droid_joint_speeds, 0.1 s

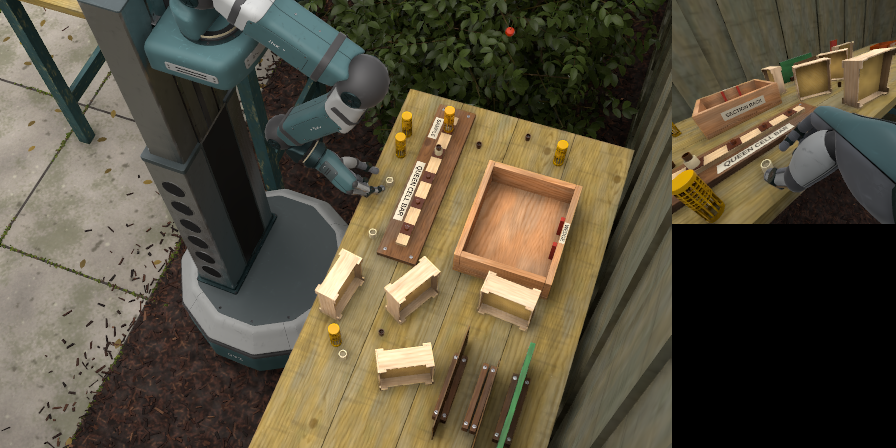R joints 5 107 116 -105 67, 371 11 34, 65 50 -58, 61 -79 0, 19, tips 15 23 125, 15 71 125, 7 43 74. Torso joints 940. Camera 800 -906 1662, -25 42 -87, 92 39 -8

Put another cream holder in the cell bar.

[-0.09, 0.02, -0.16, 0.13, -0.01, 0.88, -0.001, 0.031, 0.000, 0.000, -0.025, 0.000, 0.000, 0.000, 0.000, 0.000]
